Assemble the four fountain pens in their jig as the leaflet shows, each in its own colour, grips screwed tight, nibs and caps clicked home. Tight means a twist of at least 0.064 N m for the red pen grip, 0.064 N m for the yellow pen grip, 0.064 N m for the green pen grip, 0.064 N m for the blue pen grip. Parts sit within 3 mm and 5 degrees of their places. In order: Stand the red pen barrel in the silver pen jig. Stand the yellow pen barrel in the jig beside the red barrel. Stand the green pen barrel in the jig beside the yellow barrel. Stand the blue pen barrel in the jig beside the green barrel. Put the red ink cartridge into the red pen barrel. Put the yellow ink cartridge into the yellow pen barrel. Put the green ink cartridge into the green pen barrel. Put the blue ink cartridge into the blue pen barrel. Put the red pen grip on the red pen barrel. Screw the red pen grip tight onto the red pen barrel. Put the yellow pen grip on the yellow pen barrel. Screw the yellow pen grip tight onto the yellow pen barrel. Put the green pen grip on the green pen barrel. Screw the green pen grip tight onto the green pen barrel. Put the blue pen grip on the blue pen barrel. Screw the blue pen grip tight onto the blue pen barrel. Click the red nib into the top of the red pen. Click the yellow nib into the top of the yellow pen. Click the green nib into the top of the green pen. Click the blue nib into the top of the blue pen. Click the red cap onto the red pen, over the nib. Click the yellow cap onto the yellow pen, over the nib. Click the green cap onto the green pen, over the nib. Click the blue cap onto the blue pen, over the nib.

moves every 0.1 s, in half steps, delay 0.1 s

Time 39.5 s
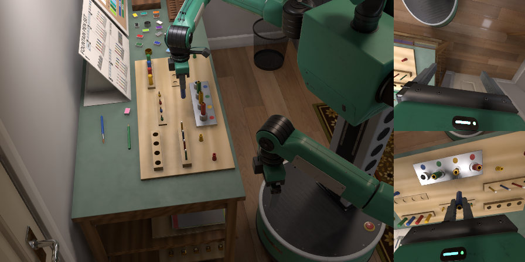C547 R479770560499600500510500400015e512716647 L537749425500600500510500401110e614713374

R542498596
R543504594
R541512586e590492553
R527532559e557498532
R512546528e523502514
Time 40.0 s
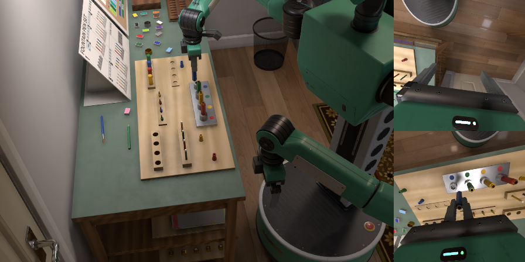C547 R489771585499600500510500400015e537713665 L537749425500600500510500401110e614713374

R504534505
R502510499500500500500
R504498499
hold
hold
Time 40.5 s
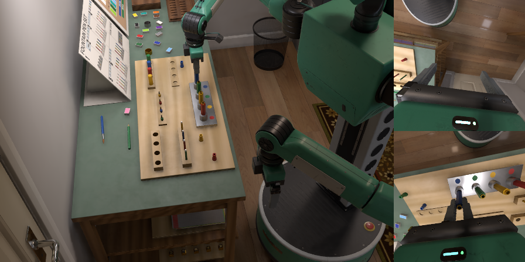C547 R491778589499600500510500400015e540714667 L537749425500600500510500401110e614713374

hold
hold
R501498498
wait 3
R502500499
R504504501
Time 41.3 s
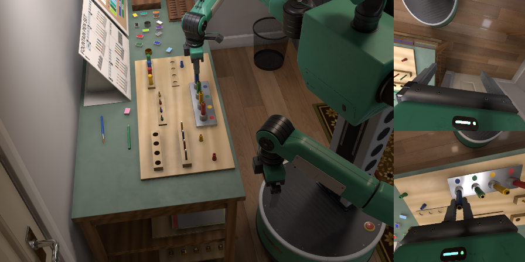C547 R491778589499600500509500400015e540714667 L537749425500600500510500401110e614713374

R504508501
R502512499
R502518499
R502526499
R502526499
